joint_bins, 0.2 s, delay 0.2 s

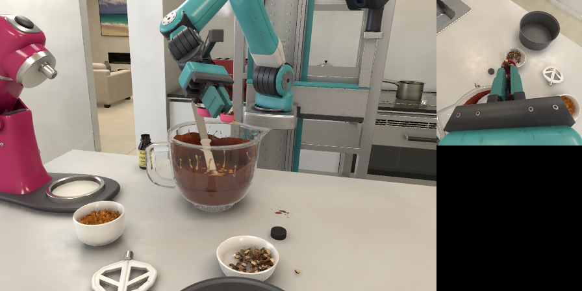R joints 32 28 108 -55 14 123, 729 -162 271, 60 56 -57, 75 -65 15, 9. Torso joints 775. Camera 1377 -13 418, -92 -22 -32, -23 97 1

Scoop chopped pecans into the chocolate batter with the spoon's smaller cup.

146 122 156 110 106 112 0 128
